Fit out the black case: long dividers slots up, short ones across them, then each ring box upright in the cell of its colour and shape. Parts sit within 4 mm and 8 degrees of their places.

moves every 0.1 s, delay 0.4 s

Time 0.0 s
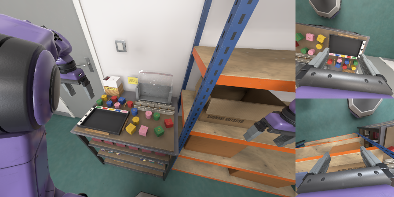C540 R612596298500600500402500520094e634573224 L420576341500600500402500520094e463513269 E512540

hold
R493502497500497500500
R482506493500492500500
R468511488500486500500
R455515484500481500500
R447517483500478500500
R442518485500477500500
R440518488500476500500
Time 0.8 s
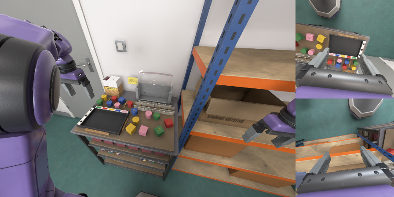C540 R609598297500600500401500515094e634574223 L420576341500600500402500520094e463514269 E512540

R439518491500476501500
R439517494500475501500
R439517497500475501500
R438516501500475501500e489502552
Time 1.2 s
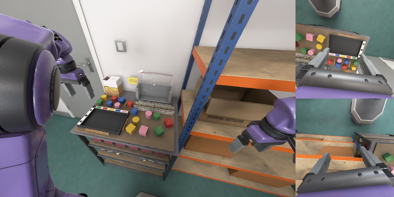C540 R592603292501600500400501491094e634574223 L420576342500600500402500520094e463514270 E512540

R438516505500476501500
R437515508500476501500
R438514510500476501500
R438514512500475501500
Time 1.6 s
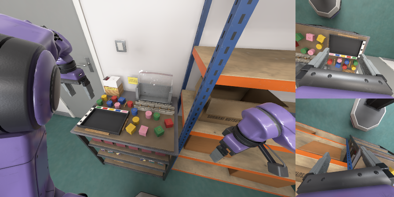C540 R575608290501600500405501468094e633574233 L420576342500600500402500520094e463514270 E512540

R438514513500475500500
R438514514500475500500
R438514514500476500500
R444512512500478501500
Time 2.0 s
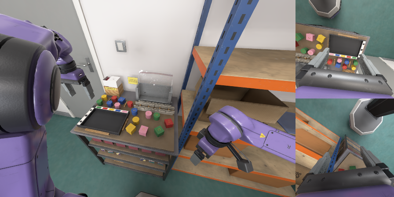C540 R553614292500600500419500441094e627574252 L420576341500600500402500520094e463514269 E512540

R453510510500482501500
R468507507501487501500
R482504504
hold
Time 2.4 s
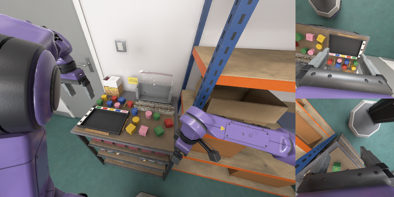C540 R534618296501600500438500421094e615575271 L420576341500600500402500520094e463514269 E512540

hold
hold
hold
hold
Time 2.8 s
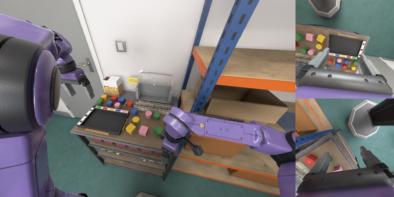C540 R523620298500600500450500414094e605575280 L420576341500600500402500520094e463514269 E512540

R499500502501499500500
R497501506504496500500
R494501513508493501500
R490501521513488501500e496490502
R485500529519484501500e493485503
R481498536524478500500e492478503
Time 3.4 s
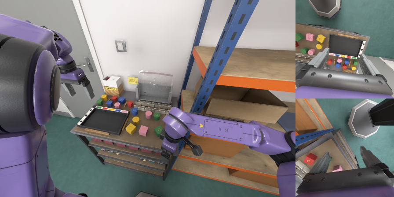C540 R523620298500600501450501413094e604575280 L420576342500600500402500520094e463514270 E512540

R476495540528473499500e490475503
R470490543532467498500e489471502
R465486544535462496500e487468501
R459481542537457494500e485465500
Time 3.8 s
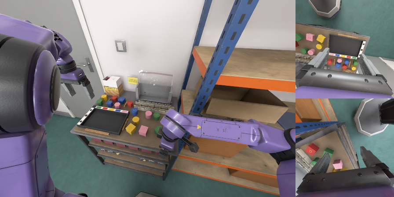C540 R520621304498599512460511409094e603573281 L420576342500600500402500520094e463514269 E512540

R455478537539452491500e483463498
R451477528540447487500e482459495
R450478517541443483500e481457492
R451483505540440479500e480455489
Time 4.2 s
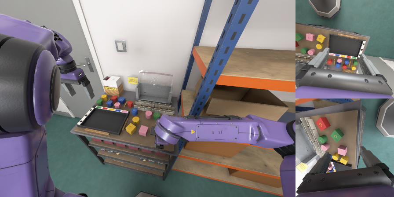C540 R510618319489588546497546411094e600564282 L420576342500600500402500520094e463513269 E512540

R456490492538437475500e479455485
R464501481535436471500e478456482
R476512472532436467500e478457479
R492522465529436464500e477458476
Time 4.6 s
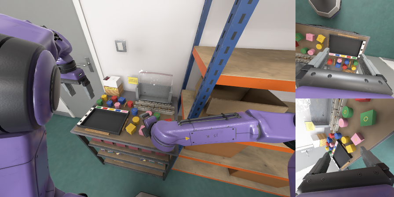C540 R494611328466565567547574452094e594551281 L420576342500600500402500520094e463514269 E512540

R510531462525438462500e477460474
R528537462520441460500e477462472
R546539465515445459500e476465470
R560537469511449459500e476468469
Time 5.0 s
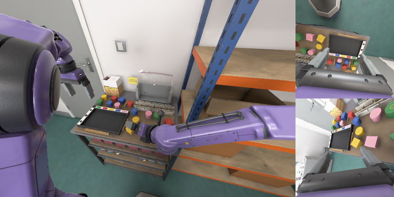C540 R483611322439556557577557527094e586537276 L420576342500600500402500520094e463513269 E512540

R573532473507453459500e476471468
R581526477504458460500
R584517480500464463500
R583509483498469466500
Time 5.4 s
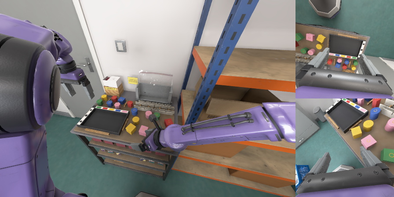C540 R491622310438573530555513582094e580525267 L420576342500600500402500520094e463514270 E512540

R577503486496475469500
R569498489496480473500
R557495491496484477500
R544493493496488483500
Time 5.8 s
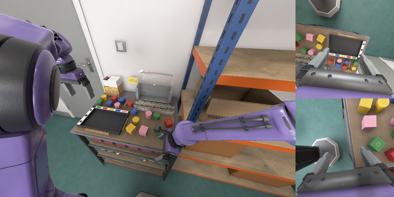C540 R514630304461591513518494598094e573516257 L420576342500600500402500520094e463513269 E512540

R530494495497492488500
R517497497e498498496
R508499499e499499499
Re500500501
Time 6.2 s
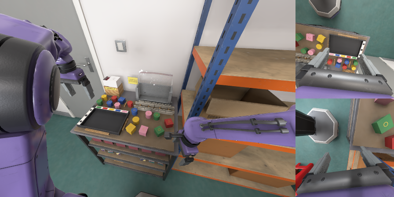C540 R539630300492600502488497599094e568512250 L420576342500600500402500520094e463513269 E512540

R500500500
hold
hold
hold
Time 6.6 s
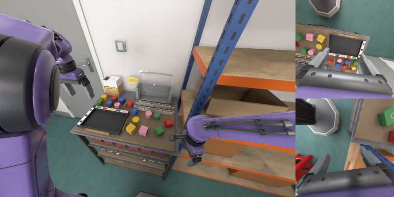C540 R545629299499600500483500599094e567511247 L420576342500600500402500520094e463514270 E512540

hold
Le495498498
Le488494494
Le482492491
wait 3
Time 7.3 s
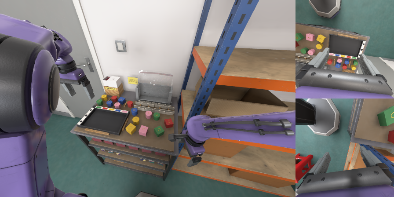C540 R545629299499600500483500599094e566511247 L420576341500600500402500520094e463513269 E512540

hold
hold
R500500500500500499500 B500500503
B500500508
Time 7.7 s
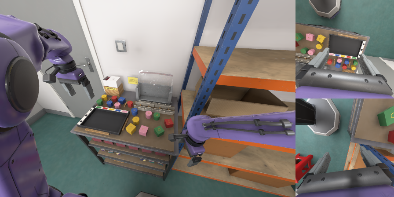C540 R545629299500600500483500599094e567511247 L420576341500600500402500520094e458511267 E512540

B500500516
B500500524
L499500499 B500500532
B500500539
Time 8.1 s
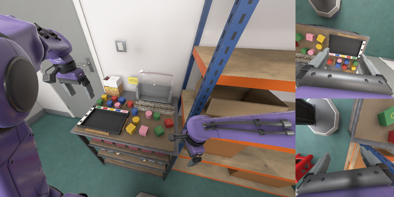C540 R545629299500600500483500599094e566511247 L420576342500600500402500520094e458511267 E512540

B500500546
R499500500 L499500500 B500500552
L499500500 B500500558
B500500563
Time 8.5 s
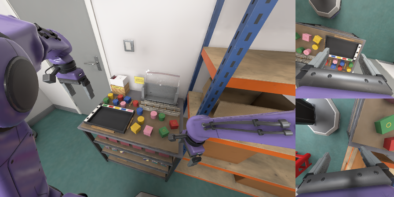C540 R545629299500600500483500599094e566511246 L420576341500600500402500520094e459511268 E512540

L499500499 B500500568
L499500499 B500500573
B500500578
B500500581
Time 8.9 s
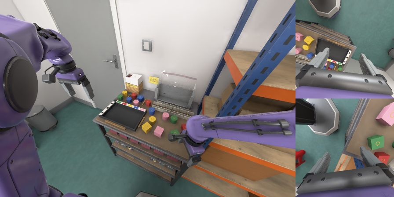C540 R545629299500600500483500599094e566511246 L420576341500600500402500520094e459511268 E512540

R499499500 B500500584
B500500586
B500500588
B500500589
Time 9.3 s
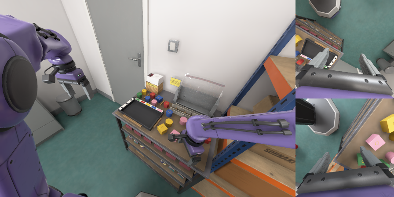C540 R545629299500600500483500599094e566511245 L420576341500600500402500520094e459511268 E512540

B500500590
B500500590
B500500589
B500500588
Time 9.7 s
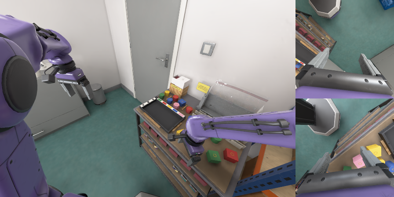C540 R545629299500600500483500599094e566511245 L420576341500600500402500520094e460511268 E512540

B500500585
B500500582
B500500579
B500500575
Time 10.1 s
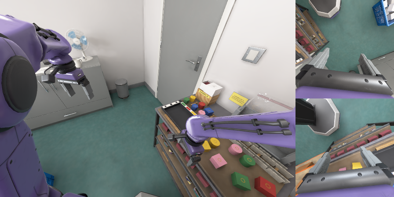C540 R545629299500600500483500599094e567511245 L420576341500600500402500520094e460511268 E512540

B500500570
B500500565
R501500500 B500500560
B500500554
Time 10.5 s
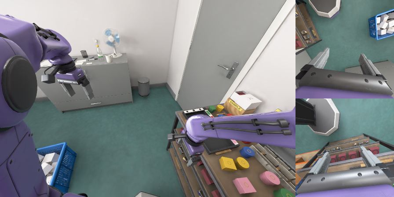C540 R545629299500600500483500599094e566511245 L420576341500600500402500520094e459511268 E512540

B500500547
B500500540
R501500499 L501499500 B500500533
B500500526
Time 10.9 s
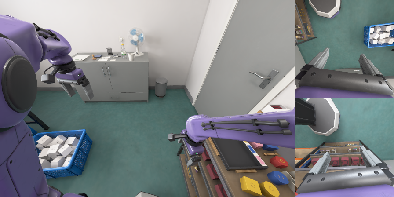C540 R545629299500600500483500599094e566511246 L420576341500600500402500520094e459511268 E512540

B500500519
L501500501 B500500512
R501500500 L502500501
hold
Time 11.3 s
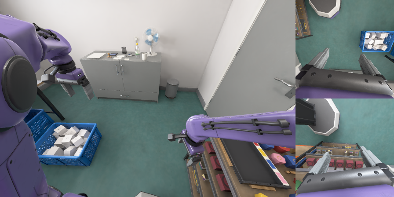C540 R545629299500600500483500599094e566511247 L420576341500600500402500520094e459511267 E512540

hold
hold
hold
hold
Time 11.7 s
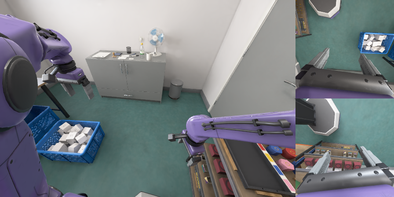C540 R545629299500600500483500599094e566511247 L420576341500600500402500520094e458511267 E512540

B501500500
B506500501
B515500502
B525500503
B534500503
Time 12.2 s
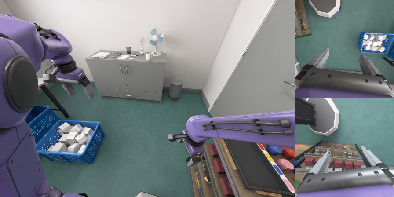C540 R545629299500600500483500599094e566511247 L421576342500600500402500520094e458511267 E512540

B543500504
B551500505
B557500506
B563500507
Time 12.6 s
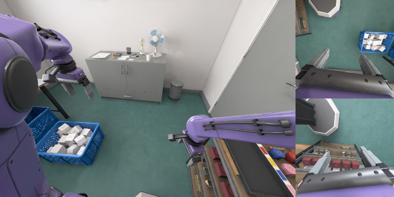C540 R545629299500600500483500599094e566511248 L421576342500600500402500520094e458511268 E512540

B568501507
B571501507
B573501506
B574500505
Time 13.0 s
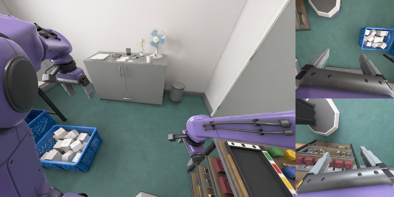C540 R545629299500600500483500599094e565511244 L420576342500600500402500520094e458511264 E512540

B573500506
B571501507
B568501508
B564501506
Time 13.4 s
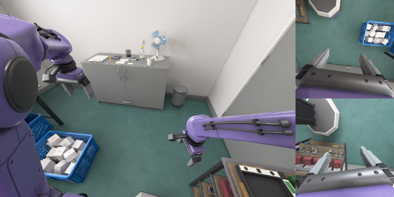C540 R545629299500600500483500599094e565511243 L421576342500600500402500520094e457511263 E512540

B558500504
B551500504
B543500503
B534500504
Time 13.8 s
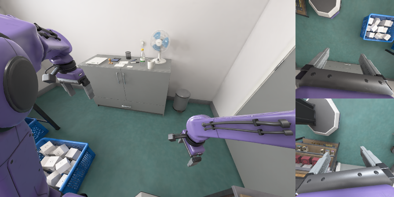C540 R545629299500600500483500599094e565511244 L420576341500600500402500520094e457511264 E512540

B525500503
B515500502
B506500500
B501500495
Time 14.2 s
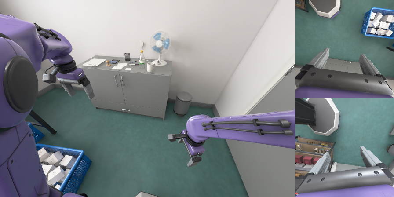C540 R545629298500600500483500599094e566511247 L420576341500600500402500520094e458511266 E512540

B500500485
B500500474
L502500502 B500500464
B500500455
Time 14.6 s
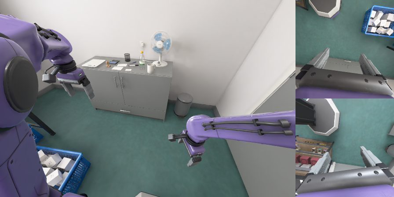C540 R545629298500600500483500599094e566511247 L420576341500600500402500520094e458511267 E512540

R501500499 B500500446
B500500438
R501500499 L501500500 B500500431
B500500426
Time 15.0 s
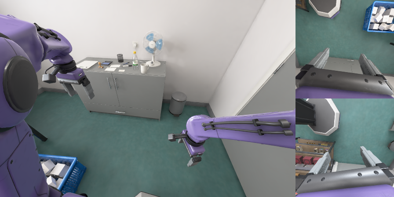C540 R545629299500600500483500599094e565511248 L421576342500600500402500520094e457511266 E512540

R501500500 B500500421
L501500500 B500500417
B500500414
B500500414
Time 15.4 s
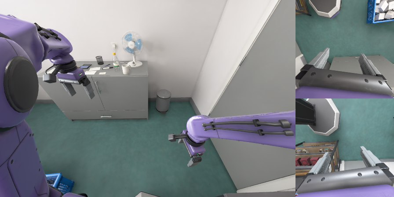C540 R545629299500600500483500599094e565511249 L421576342500600500402500520094e457511266 E512540

B500500414
B500500416
B500500418
B500500422
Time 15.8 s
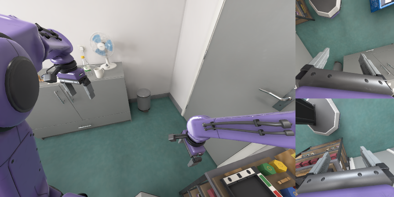C540 R545629298500600500483500599094e566511247 L421576342500600500402500520094e458511267 E512540

B500500427
B500500434
B500500442
B500500450
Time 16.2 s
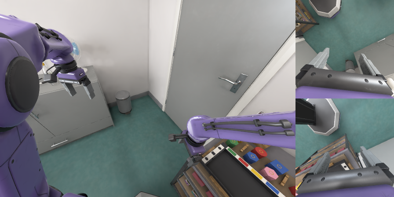C540 R545629298500600500483500599094e565511249 L421576342500600500402500520094e457511266 E512540

L499500499 B500500459
B500500468
B500500478
R499500500 L498500499 B500500488
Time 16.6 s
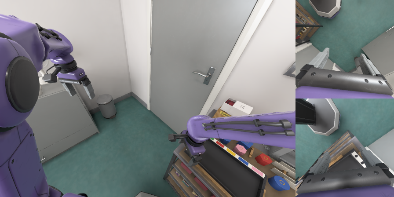C540 R545629299500600500483500599094e565511248 L421576342500600500402500520094e457511267 E512540

R499500501
hold
hold
hold
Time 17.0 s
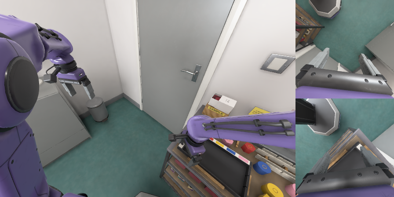C540 R545629299500600500483500599094e566511247 L421576342500600500402500520094e458511267 E512540

hold
E497500
E482502
E454505
E419508
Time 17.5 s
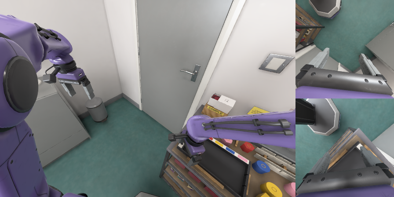C540 R545629299500600500483500599094e566511247 L421576341500600500402500520094e458511267 E512540

E387511
E363513
E352515
E354515
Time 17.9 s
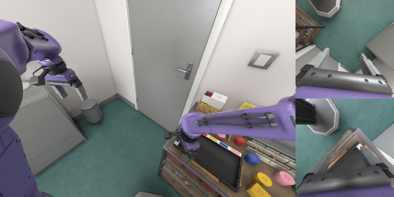C541 R538629303500600500474500596094e564511254 L410576333500600500401500511094e455511263 E507541

E370513
E397510
E434506
hold
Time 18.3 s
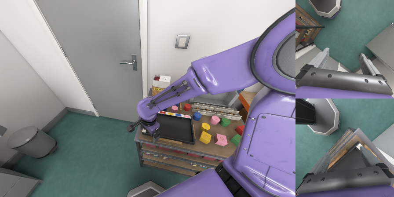C544 R494628312500600500427500569094e541510284 L369575272500600500410500457094e443510235 E475544

hold
hold
hold
hold
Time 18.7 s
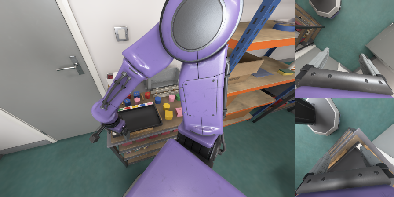C546 R461627303500600500406500533094e516509296 L363574215500600500435500424094e446509212 E451546

hold
R508501513500503500460
R517502527500506501460
R527502544501509502460
R534503554501512502460
R538503560501513502472e527500520
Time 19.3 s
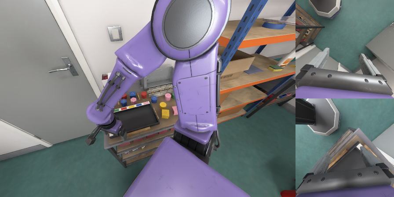C546 R459627302500600500405500530094e514509297 L363574211500600500437500422094e447509210 E450547

R540504562501514502500e527502522
R540504563501514502500e526504522
R541504564502514501500e524505520
R540503565502514501500
